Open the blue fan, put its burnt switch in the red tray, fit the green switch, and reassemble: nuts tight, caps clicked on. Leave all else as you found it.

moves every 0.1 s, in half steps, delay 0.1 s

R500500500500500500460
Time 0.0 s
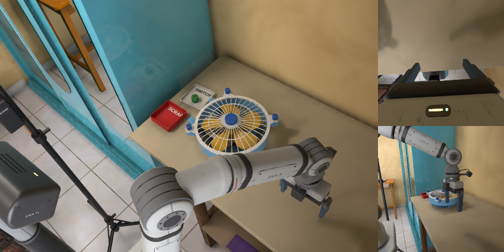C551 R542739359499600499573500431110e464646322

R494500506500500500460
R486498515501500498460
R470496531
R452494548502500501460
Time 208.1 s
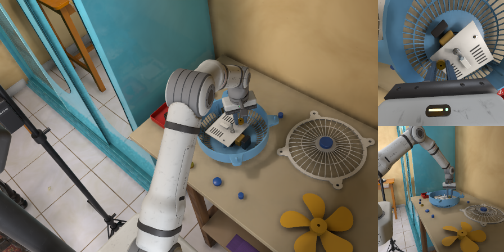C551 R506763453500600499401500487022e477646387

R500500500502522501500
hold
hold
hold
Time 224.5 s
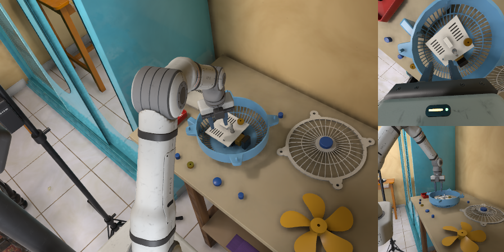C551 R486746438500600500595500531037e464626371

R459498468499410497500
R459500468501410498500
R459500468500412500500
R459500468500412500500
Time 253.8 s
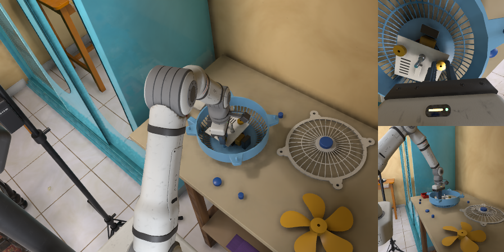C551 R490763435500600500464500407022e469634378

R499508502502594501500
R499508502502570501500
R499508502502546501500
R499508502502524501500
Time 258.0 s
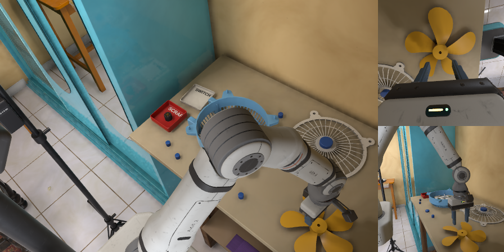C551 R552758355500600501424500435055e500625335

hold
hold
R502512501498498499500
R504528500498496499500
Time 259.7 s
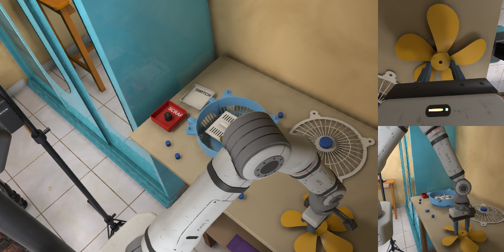C551 R554770355500600500426500432046e508632338

R500496500500500500490
R500486500500500500490
R499468502
R496440507
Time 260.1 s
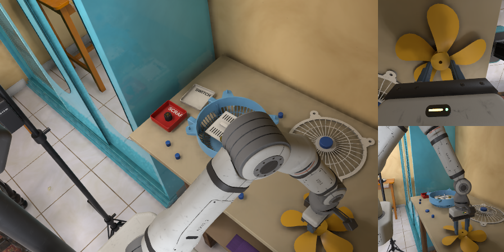C551 R554769355500600500426500432046e508631337

R489416514
R477406533500498500500
R464412551
R454430572
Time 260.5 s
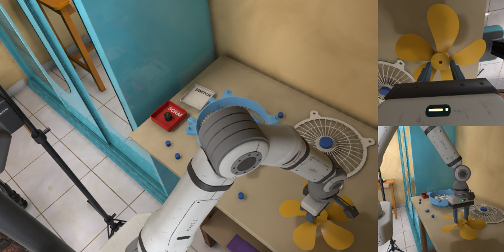C551 R551754358500600500427500432046e497623335

R446452584502498501500
R439472592
R437486595
R436496597
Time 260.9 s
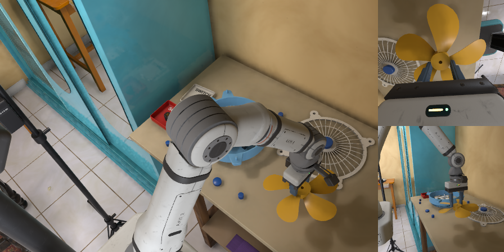C551 R541743375500600500428500431046e485618339

R436500597502498501500
R437502595
R436500597
R438500598500498500500
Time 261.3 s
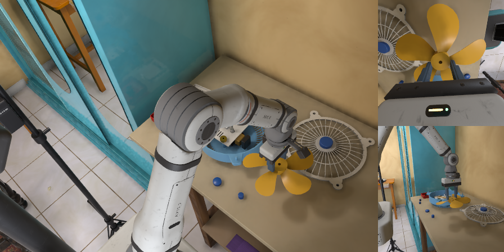C551 R528742395500600500428500430046e480619348

R436500597
R436500597502498501500
R437500595
R437500595
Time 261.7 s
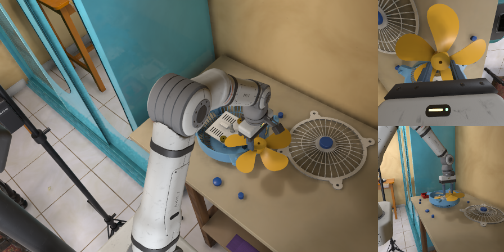C551 R515742416501600500429500430046e475622358

R437500595
R440502590502498501500
R446504582
R461504560
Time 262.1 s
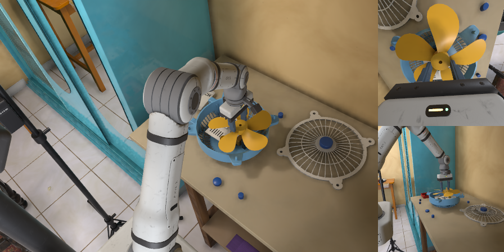C551 R502742436500600500430500429046e471627369

R477504538500498500500
R491502515
hold
hold
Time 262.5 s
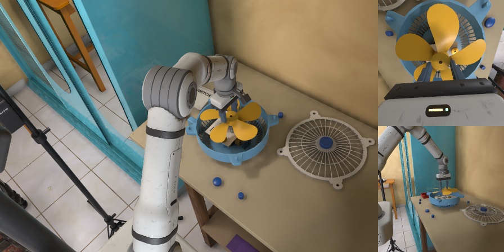C551 R497743445500600500430500428046e469630375

hold
R500498500
R500500500
R497506501
R497514501
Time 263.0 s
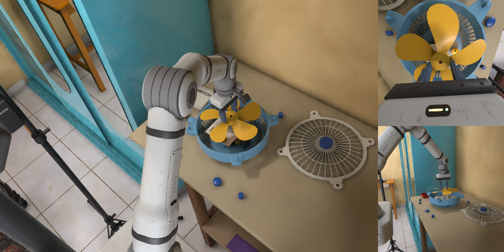C551 R497743445500600500430500428046e469630375

R497520501
R500522500
R500520500
R500516500
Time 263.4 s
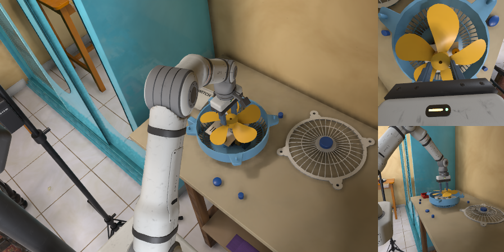C551 R496748446500600500430500428046e469632376

hold
hold
hold
R500506500
R500514500
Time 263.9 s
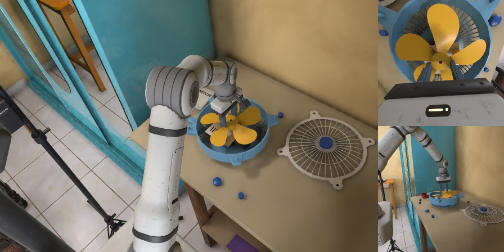C551 R496749446500600500430500428046e470633377

R500522500
R500524500
R500522500
R500518500
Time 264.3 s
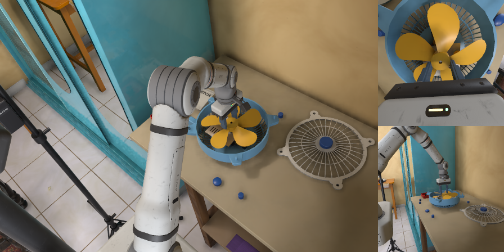C551 R496753446500600500430500428045e471635379

hold
hold
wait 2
R500508500
R500514500
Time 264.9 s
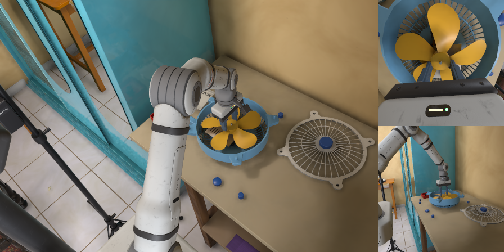C551 R496756446500600500430500428045e471636380

R500522500
R500528500
R500536500
R500540500
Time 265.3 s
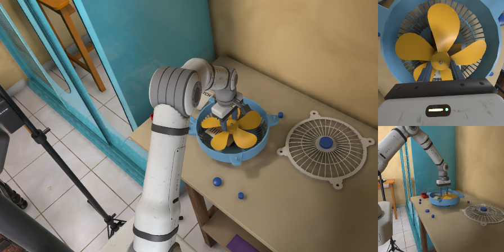C551 R496756446500600500431500428045e471636381

hold
R500538500
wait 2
R500528500
R500518500
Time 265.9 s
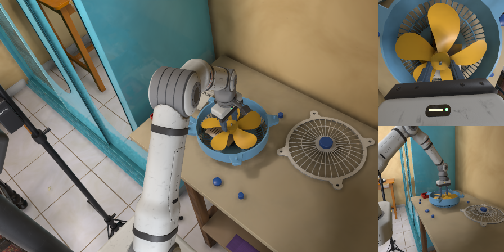C551 R496756446501600500431501428045e471636381

R500506500
R500496500
R500494500
hold
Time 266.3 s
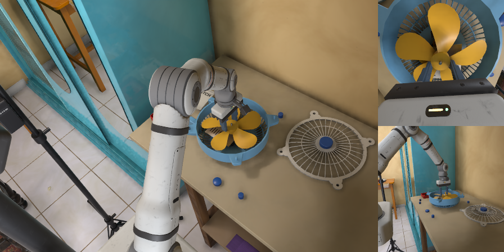C551 R496756446501600500431501428045e471636380

hold
R500494500499502502510
hold
hold
hold
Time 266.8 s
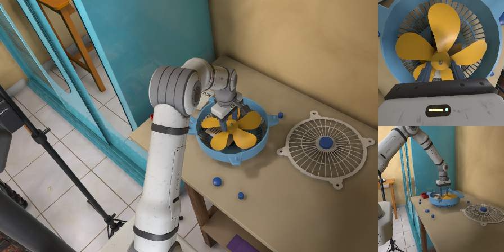C551 R496756446501600501430501428052e471636380

hold
hold
R498494499
R498482499
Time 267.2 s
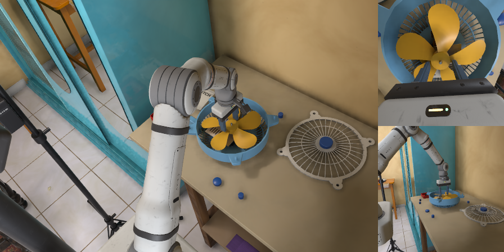C551 R496755446500600500430500429055e471636380

R499470497500496500500
R500464496500490500500
R497466489500474500487
R494476482500452500500
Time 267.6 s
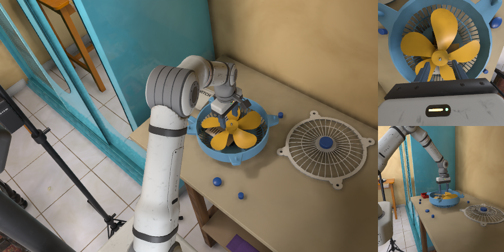C551 R496749445500600500434500425055e470633377

R491486476500432500500
R492492471500420500500
R491496469500414500500
R491498469498412499500
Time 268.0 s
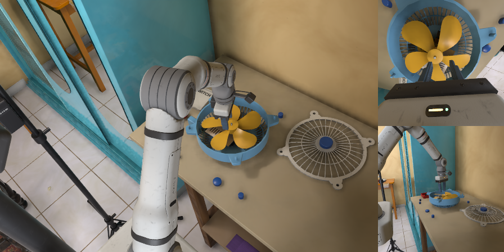C551 R494746440500600500479500402042e468629373

R491500469498412499500
R491500469500412500500
R491500469500412500500
R491500469501412498500
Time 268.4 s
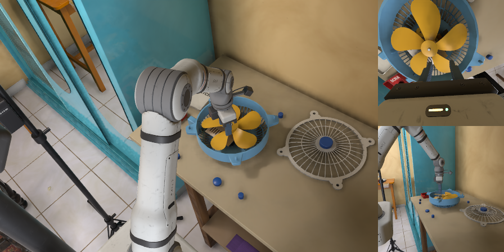C551 R492746433500600500541500409042e467626369

R491500469501412498500
R490500466498412499500
R489498468498410499500
R490500470498410499500
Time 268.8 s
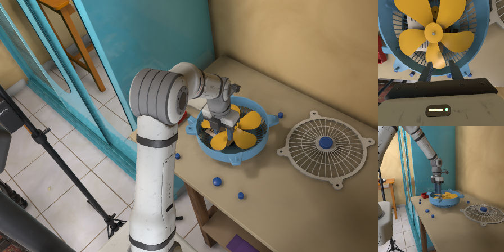C551 R490746427500600500588500452042e466623365

R491500469500412500500
R492500467500412500500
R491500469500412500500
R488498469499412497500
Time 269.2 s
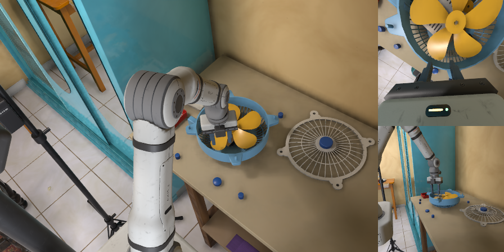C551 R488746420500600500599500515042e465620361

R489500468499412497500
R489500468500412500500
R491500469500412500500
R491500469500412500500
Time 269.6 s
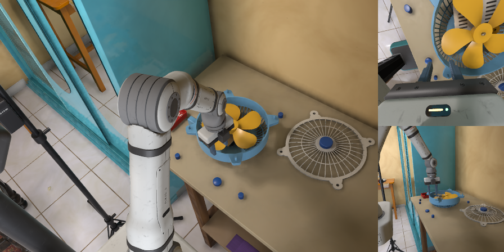C551 R486746413500600500570500571042e463618357

R491500469498410499500
R491500469498410499500
R491502469500412500500
R489506468500412500500
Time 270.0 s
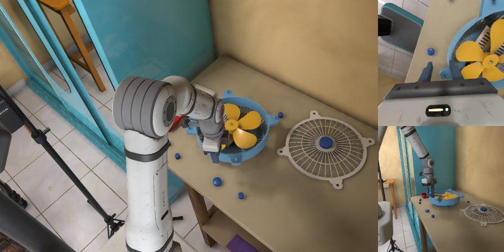C551 R484746407500600500513500599042e462616353

R491516469501412498500
R491532469501412498500
R493550473500424500500
R494568480498442499500
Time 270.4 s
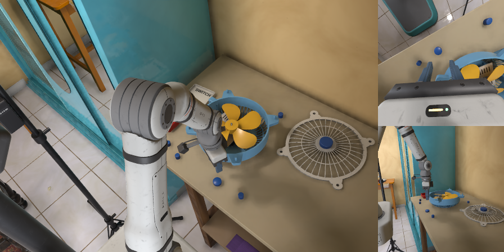C551 R482751400500600501452499588042e461615351

R497568489498464499500
R499552495500482500500
R499528497
hold
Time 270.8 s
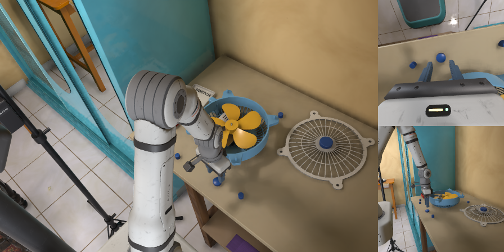C551 R481763398500600500433500574042e465620361

R500502500
hold
hold
hold
R499510502
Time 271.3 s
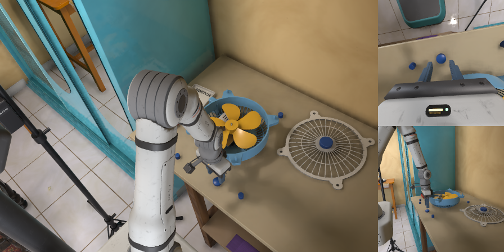C551 R481764398500600500433500574042e466621362

R499522502
R500534500
R500538500
R500536500
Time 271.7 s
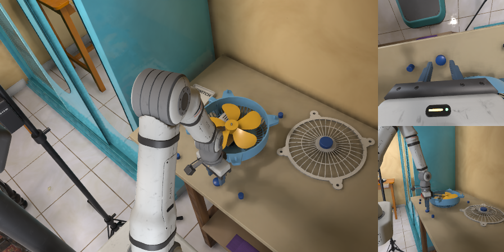C551 R481768398500600500433500574042e467623365

R500526500
R500514500
hold
hold
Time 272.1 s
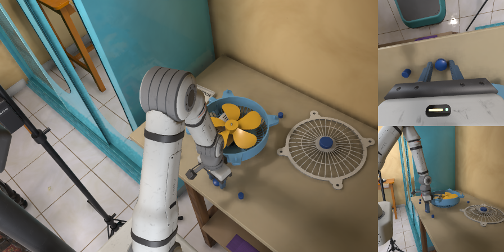C551 R481774398500600500433500574042e469627370

R500498500500500500460
R500498500500500500460
R500500500500500500460
R500500500500500500460
hold
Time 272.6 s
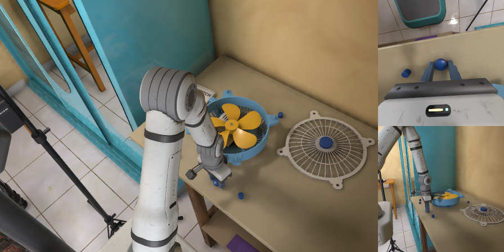C551 R481774398500600500433500575031e469627370

hold
R500498500
R500486500
R500472500
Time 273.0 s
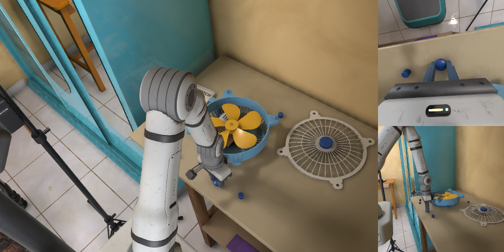C551 R481774398500600500433500575027e469627370

R501446503
R502422508
R506406520
R511404532500498500500
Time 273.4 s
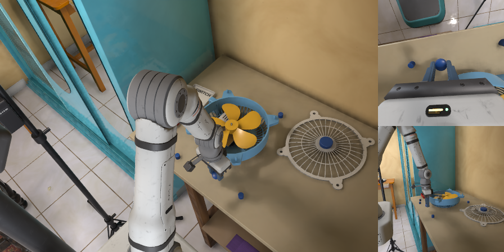C551 R481761400500600500433500575027e466621362

R517412553
R524424568500496500500
R530446586500494500500
R533464595
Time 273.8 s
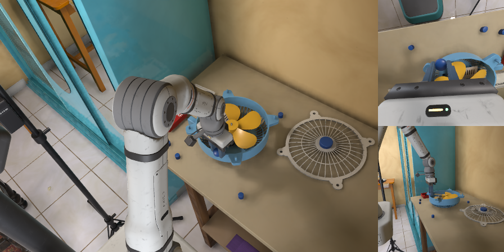C551 R486743412500600500432500573027e462616353

R535482601500496500500
R535494601500494500500
R533500595
R531500584500496500500
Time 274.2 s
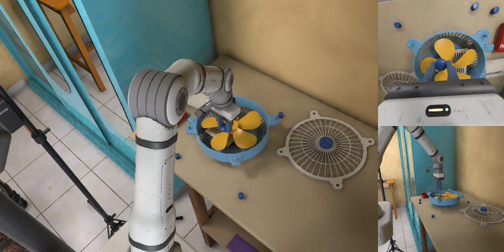C551 R493740432500600499429500570027e466622363

R522498560
R514500539503498499500
R506500518
R501500505
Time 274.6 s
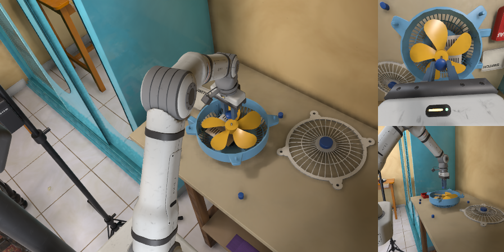C551 R498740444500600500428500569027e469629372

hold
hold
R500508500
R500518500
R502534501
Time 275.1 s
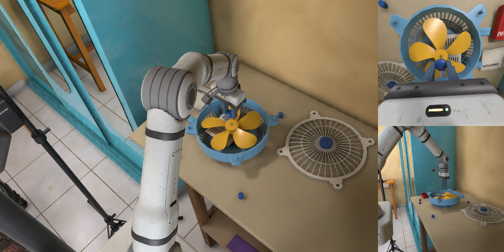C551 R498741444500600500428500569027e469629373

R502544501500502500500
R502542501
R502532501
R500524500
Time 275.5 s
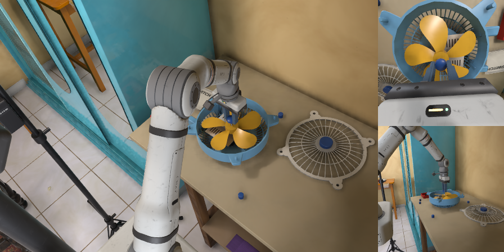C551 R498749445500600500428500570027e471632376

R500520500500506500500
R500510500500532500500
R500504500500562500500
R499500502500590500500
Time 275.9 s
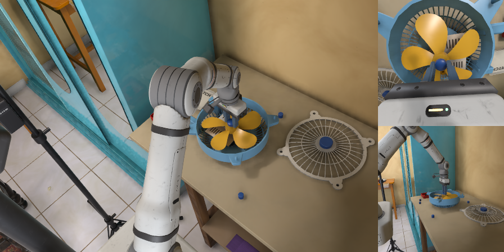C551 R498753444500600500435500576027e471634378

R499500502500606500500
R499500502502612501500
R499500502502612501500
R499500502502612501500
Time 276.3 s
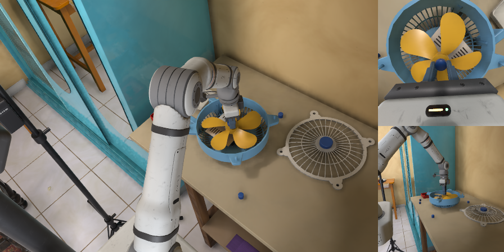C551 R498753444500600500501500600027e471634378

R499500502502612501500
R499500502502614501500
R501500503502614501500
R501500503502614501500
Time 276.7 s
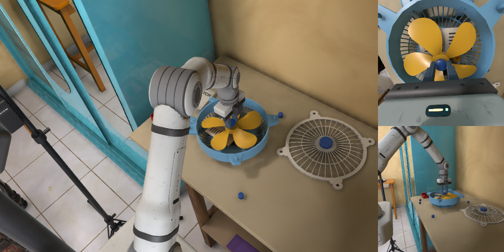C551 R498753444500600499574500568027e471634378

R501500503502612501500
R501500503502612501500
R501500503502614501500
R501500503502614501500
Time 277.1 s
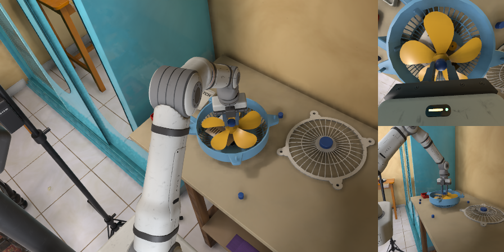C551 R498753444500600499600500493027e471634378

R501500503502614501500
R501500503503614499500
R501500503503612499500
R502500501502612501500
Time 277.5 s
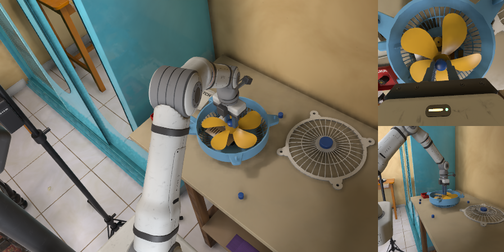C551 R498753444500600499562499422027e471635378

R502500501502614501500
R502500501502614501500
R502500501502612501500
R502500501503612499500
